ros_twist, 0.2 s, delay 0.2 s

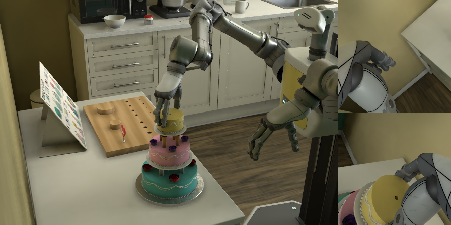R 660 136 284, 0 0 -100, 72 70 0, 86, tips 11 2 135, 26 106 136, 7 102 136, -11 47 60. L 463 499 344, 0 0 -100, -100 0 0, 104, tips 9 10 133, 25 -112 135, 6 -113 135, -11 -113 131. Base. Camera 956 1390 947, -20 -87 -45, -97 23 -1

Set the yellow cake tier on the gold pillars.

right_twist: {linear: {x: 0.009, y: -0.007, z: -0.028}, angular: {x: 0.00, y: 0.00, z: 0.00}}
right_gripper: {position: 0.072}
right_thumb: {thumb_x: 0.000, thumb_y: 0.000, thumb_z: 0.000}
right_index: {index_x: -0.003, index_y: -0.005, index_z: -0.002}
right_middle: {middle_x: 0.000, middle_y: 0.000, middle_z: 0.000}
right_ring: {ring_x: 0.000, ring_y: 0.000, ring_z: 0.000}
left_twist: {linear: {x: 0.000, y: 0.000, z: 0.000}, angular: {x: 0.00, y: 0.00, z: 0.00}}
left_gripper: {position: 0.104}
left_thumb: {thumb_x: 0.000, thumb_y: 0.000, thumb_z: 0.000}
left_index: {index_x: 0.000, index_y: 0.000, index_z: 0.000}
left_middle: {middle_x: 0.000, middle_y: 0.000, middle_z: 0.000}
left_ring: {ring_x: 0.000, ring_y: 0.000, ring_z: 0.000}
cmd_vel: {linear: {x: 0.000, y: 0.000}, angular: {z: 0.00}}
